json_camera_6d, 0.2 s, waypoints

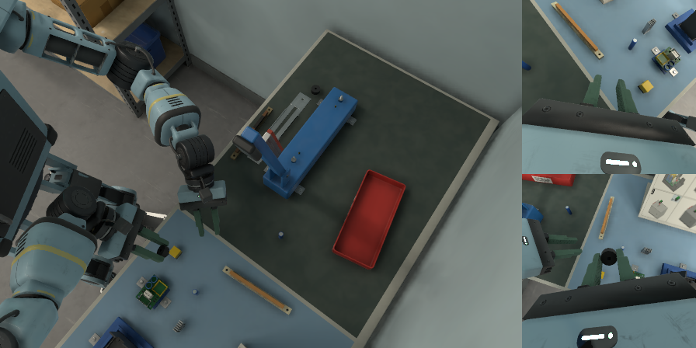R -224 169 890, 68 49 54, -17 83 -53, 26. L -130 140 1009, 11 92 38, -99 12 -1, 28. Base. Camera 1055, -4 -38 -92
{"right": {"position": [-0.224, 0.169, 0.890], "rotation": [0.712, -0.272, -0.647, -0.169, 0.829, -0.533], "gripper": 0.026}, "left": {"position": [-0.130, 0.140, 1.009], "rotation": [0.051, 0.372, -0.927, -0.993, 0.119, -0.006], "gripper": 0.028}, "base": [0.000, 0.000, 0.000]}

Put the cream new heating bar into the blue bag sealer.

{"right": {"position": [-0.224, 0.169, 0.891], "rotation": [0.715, -0.270, -0.645, -0.169, 0.828, -0.534], "gripper": 0.000}, "left": {"position": [-0.131, 0.140, 1.009], "rotation": [0.051, 0.373, -0.927, -0.993, 0.119, -0.007], "gripper": 0.028}, "base": [-0.006, -0.058, 0.046]}
